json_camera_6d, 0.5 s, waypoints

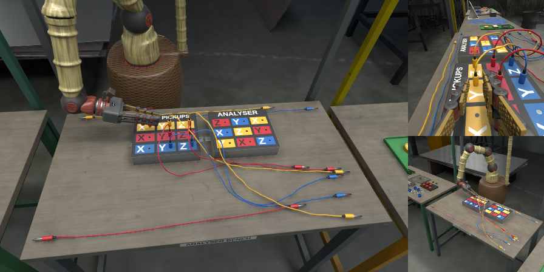R -190 -71 1001, 93 16 32, 10 75 -66, 24. Base. Camera 809, 3 -66 -75
{"arm": {"position": [-0.190, -0.071, 1.001], "rotation": [0.347, -0.646, -0.680, 0.095, 0.745, -0.660], "gripper": 0.024}, "base": [0.000, 0.000, 0.000]}

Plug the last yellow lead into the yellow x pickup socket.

{"arm": {"position": [-0.303, -0.119, 0.990], "rotation": [0.801, -0.459, -0.385, 0.105, 0.741, -0.664], "gripper": 0.024}, "base": [0.000, 0.000, 0.000]}
